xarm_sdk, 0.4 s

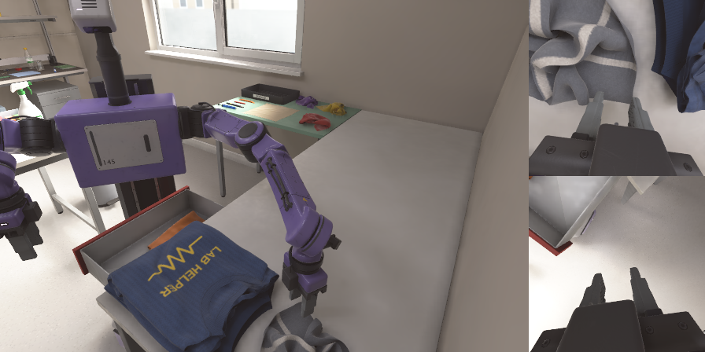R 399 -213 918, 0 1 -100, 100 3 0, 39. L 671 365 835, 0 0 -100, -99 -17 0, 38. Base. Camera 1056 154 1416, -82 26 -50, 30 95 0
right.set_servo_cartesian([399.1, -213.0, 917.7, 180.0, -0.3, 91.9])
right.set_gripper_position(351)
left.set_servo_cartesian([671.3, 365.1, 835.2, 180.0, 0.0, -80.4])
left.set_gripper_position(347)
base.move(0.0, 0.0, 0.0)

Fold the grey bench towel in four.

right.set_servo_cartesian([399.2, -213.0, 917.4, 180.0, -0.3, 91.9])
left.set_servo_cartesian([672.6, 364.9, 808.6, 180.0, 0.0, -80.3])
base.move(-0.1, 0.0, 0.0)
